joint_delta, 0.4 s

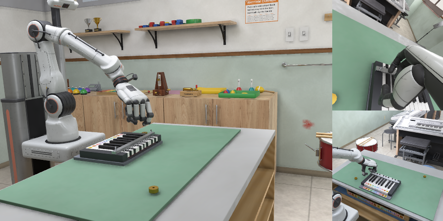R joints -5 -17 138 -41 32 42, 500 3 89, 2 1 -100, 94 -34 2, 23, tips 23 35 155, 24 98 157, 9 62 105, -14 57 94, -31 55 84. Torso joints 385. Base. Camera 1200 -1173 387, -43 89 -17, 90 43 -4

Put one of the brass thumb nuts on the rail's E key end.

R298523489318710806501t500499500i500500500m500500500r500500500l500500500
